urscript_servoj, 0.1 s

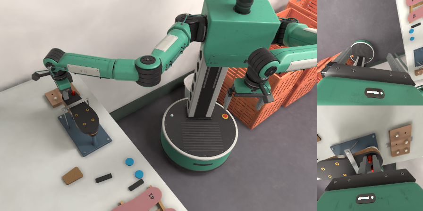R joints 98 25 92 81 83 85 135, 353 -801 178, 0 -1 -100, -86 -50 0, 16. L joints 117 2 -93 72 -64 96 -109, 570 -97 386, 0 0 -100, 0 -100 0, 110. Torso joints 606. Base. Camera 1189 -475 1125, -64 8 -77, 3 100 7
servoj([1.7081, 0.4299, 1.6096, 1.4051, 1.4407, 1.4897, 2.3564]) # right
rq_move(218) # right
servoj([2.0411, 0.0399, -1.6200, 1.2618, -1.1146, 1.6835, -1.9044]) # left
rq_move(0) # left
set_torso([0.606])
set_base([0.000, 0.000, 0.0000])

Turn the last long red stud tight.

servoj([1.7040, 0.4286, 1.6077, 1.4091, 1.4433, 1.4926, 2.4495]) # right
rq_move(195) # right
set_base([0.000, 0.000, 0.0003])
